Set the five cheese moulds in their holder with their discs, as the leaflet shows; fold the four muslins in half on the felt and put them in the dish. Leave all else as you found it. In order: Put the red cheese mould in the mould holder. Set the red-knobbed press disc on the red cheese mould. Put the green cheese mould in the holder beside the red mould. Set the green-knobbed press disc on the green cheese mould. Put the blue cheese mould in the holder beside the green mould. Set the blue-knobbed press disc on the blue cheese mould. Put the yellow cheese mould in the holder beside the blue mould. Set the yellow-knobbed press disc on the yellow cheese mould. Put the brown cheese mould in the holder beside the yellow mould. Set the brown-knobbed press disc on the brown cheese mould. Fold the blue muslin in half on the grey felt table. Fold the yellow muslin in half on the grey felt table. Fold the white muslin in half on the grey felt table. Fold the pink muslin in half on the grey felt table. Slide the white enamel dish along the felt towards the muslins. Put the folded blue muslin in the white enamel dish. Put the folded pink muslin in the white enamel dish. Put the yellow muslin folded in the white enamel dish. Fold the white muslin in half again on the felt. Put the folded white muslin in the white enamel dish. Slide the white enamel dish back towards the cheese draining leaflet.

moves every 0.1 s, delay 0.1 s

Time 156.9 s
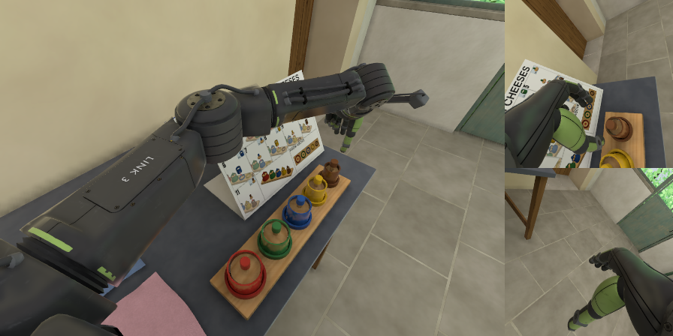C544 R645594219499600500531500595096t515488623i521606624m504606625r487607622l472604602e592592164 L559594377500600500487500401060t515491624i523416625m507416625r490460566l478461560e483548324 E518545

L483503482500497500500
L473504474500495500500
L466505468500493500500
L462506467499493500500
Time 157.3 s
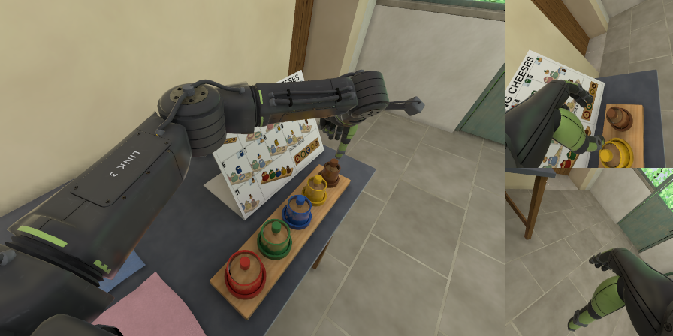C544 R645594219499600500531500595096t515488623i521606624m504606625r487607622l472604602e592592164 L553596370500600501491501400060t515491624i523416625m507416625r490460566l478461560e475547328 E518545

L462507468499493500500e468500508
Re500500500 L461506469499492500500e471498506
L461506471499492501500
L459508473499492501500
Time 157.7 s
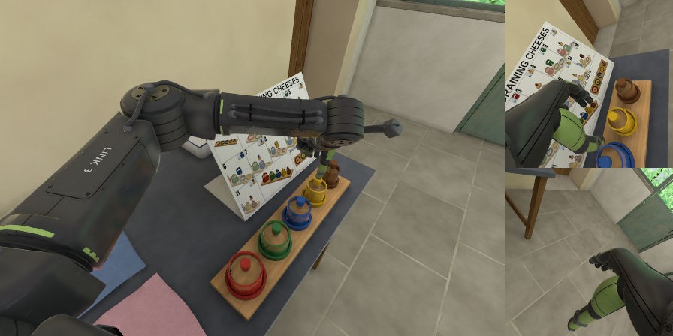C544 R645595219499600500531500595096t515488623i521606624m504606625r487607622l472604602e592592164 L537599357501600501502501400060t515491624i523416625m507416625r490460566l478461560e460548331 E518545

L459504475500493500500
L459506477499493500500
L458506478499492501500e473501500
Re500500500 L458505480499492501500e474489498
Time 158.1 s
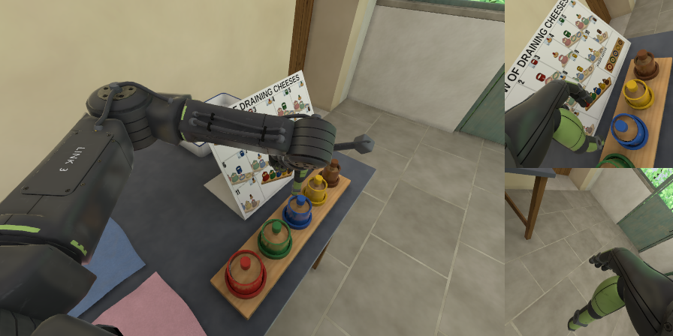C544 R645594219499600500531500595096t515488623i521606624m504606625r487607622l472604602e593592164 L520601346501600501513501401060t515491624i523416625m507416625r490460566l478461560e447549333 E518545

L457505481500492501500e472481497
L454507480499492501500e470486495
L453505481499492500500e468486493
L451506484499492500500e467487490
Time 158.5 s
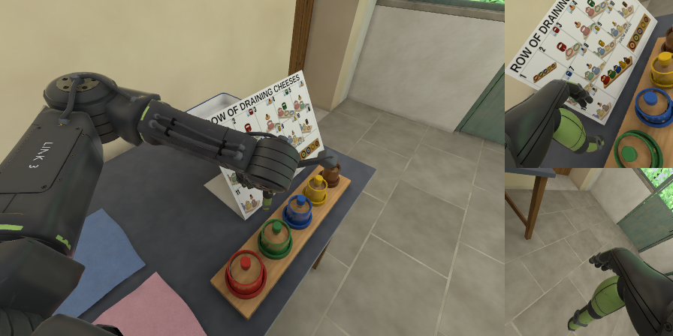C544 R645594219499600500531500595096t515488623i521606624m504606625r487607622l472604602e593592164 L502604337500600501525501403060t515491624i523416625m507416625r490460566l478461560e435544331 E518545

L451505489500492501500e463493489
L453503497500493501500e457500486
L455501505e453502480
L456501511499504500500
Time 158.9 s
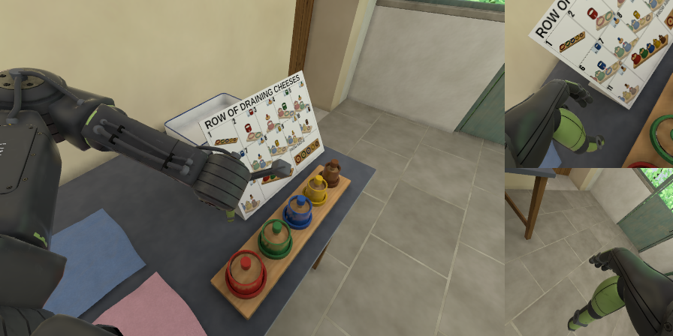C544 R645594219499600500531500595096t515488623i521606624m504606625r487607622l472604602e593592164 L481607332500600501535501407060t515491624i523416625m507416625r490460566l478461560e418541326 E518545

L457500514499510500500
L456499516500512500500
L456499518501513500500
L456500520500513500500
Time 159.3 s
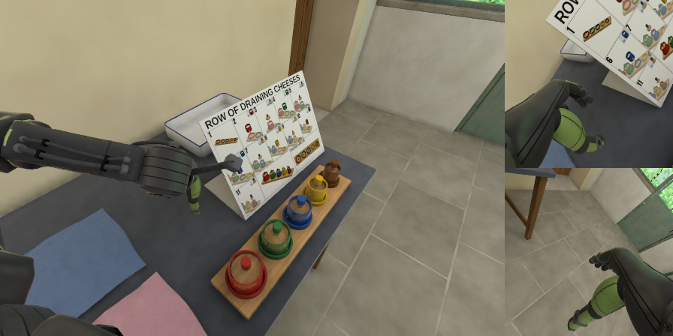C544 R645594219499600500531500595096t515488623i521606624m504606625r487607622l472604602e593592164 L463607337501600500525500403060t515491624i523416625m507416625r490460566l478461560e393544309 E518545

L457500521500513501500
L464499519501511501500
L474499515501507500500
L486500509500504500500
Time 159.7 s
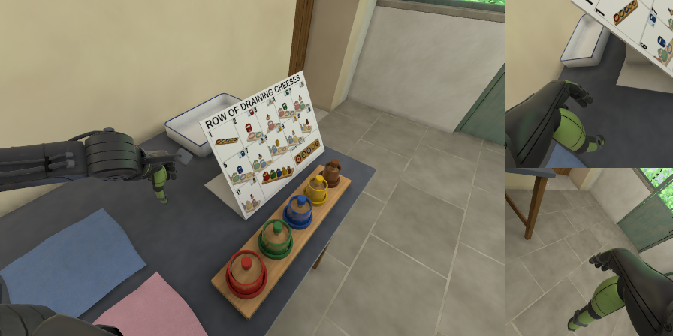C544 R646594219499600500531500595096t515488623i521606624m504606625r487607622l472604602e593592164 L445607345500600500507500400060t515491624i523416625m507416625r490460566l478461560e378550288 E518545

hold
hold
hold
hold
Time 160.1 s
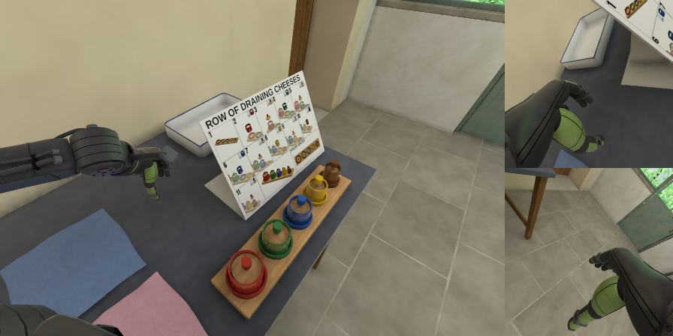C544 R646594219499600500531500595096t515488623i521606624m504606625r487607622l472604602e593592164 L441607347500600500503500400060t515491624i523416625m507416625r490460566l478461560e376551284 E518545

hold
L501500502
L502500502
hold
